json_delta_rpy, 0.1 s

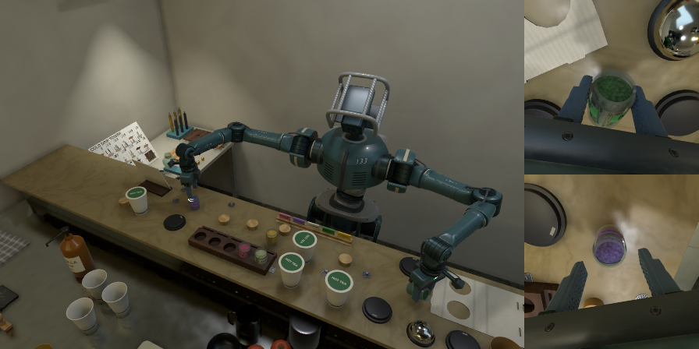R 392 -601 99, -1 1 -100, -94 -34 1, 64. L 474 382 62, 1 3 -100, 81 -59 -1, 47. Base. Camera 1337 258 1063, -72 -38 -58, -46 89 -2

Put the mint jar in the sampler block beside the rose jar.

{"left": {"position": {"x": -1.1, "y": -1.9, "z": 1.5}, "rotation": {"roll": 3.1, "pitch": -2.3, "yaw": 0.0}, "grip": 0.34}}
